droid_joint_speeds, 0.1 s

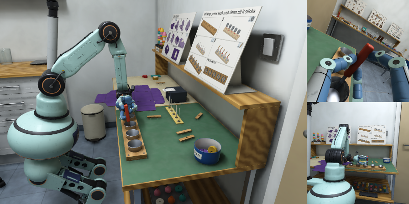R joints -7 35 131 -83 93 -91, 308 -207 112, 0 -100 3, -100 0 -1, 28, tips 0 -11 147, 21 17 148, -24 13 148. Torso joints 152. Base. Camera 249 -1064 503, 19 91 -38, 98 -21 -1

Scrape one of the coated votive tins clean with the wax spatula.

[-0.07, 0.06, -0.31, 0.05, 0.05, -0.25, 0.91, 0.000, 0.000, 0.000, 0.000, 0.000, 0.000, 0.000, 0.000, 0.000, 0.000, 0.000, 0.000, 0.00]
